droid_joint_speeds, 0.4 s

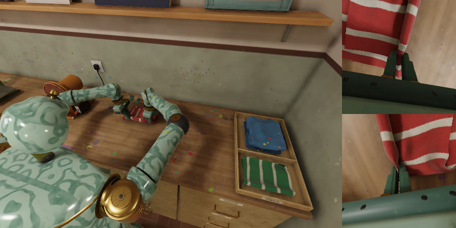R joints 111 19 -104 73 -105 90 -66, 615 -91 25, 4 10 -99, 100 2 5, 4. L joints 105 21 -92 74 125 -89 -10, 611 58 29, 4 -25 -97, -100 -2 -4, 12. Torso joints 218. Base. Camera -16 -420 738, 70 22 -68, 28 -96 -1

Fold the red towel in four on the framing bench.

[0.15, -0.17, -0.03, -0.37, 0.11, 0.28, -0.33, 0.94, 0.12, -0.12, 0.07, -0.33, 0.30, -0.27, -0.07, 0.94, 0.001, 0.000, 0.000, 0.000]
